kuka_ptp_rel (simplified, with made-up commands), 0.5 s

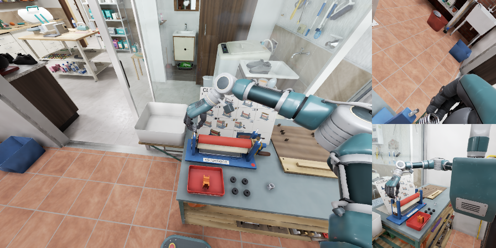R joints 93 30 -96 85 123 -63 -58, 529 26 203, 0 1 -100, -23 97 1, 14, tips 15 33 124, 21 64 125, 4 62 125, -12 57 122, -28 59 109. Torso joints 789. Base. Camera 134 9 631, 69 10 -72, 14 -99 0

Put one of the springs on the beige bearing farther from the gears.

PTP_REL {A1 -0.70, A2 -0.21, A3 -0.53, A4 -0.23, A5 -0.26, A6 0.80, A7 -0.53}
GRIP(0.3)
SET_thumb({thumb_x 0.1, thumb_y -1.0, thumb_z 0.4})
SET_middle({middle_x 0.8, middle_y -1.3, middle_z 0.0})
SET_torso({t1 -2.7})
